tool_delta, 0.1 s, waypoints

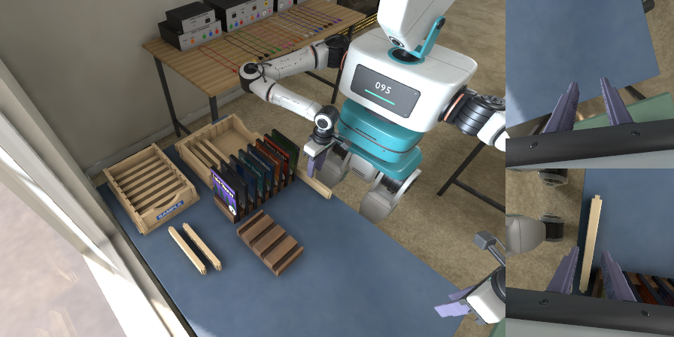R 227 844 698, 0 100 0, -74 0 -67, 38. L 430 685 179, -6 99 11, 87 0 50, 38. Base. Camera 1693, -1 77 64, 100 1 0

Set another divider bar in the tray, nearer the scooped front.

R499500550500499501500 L501500499 B500500500
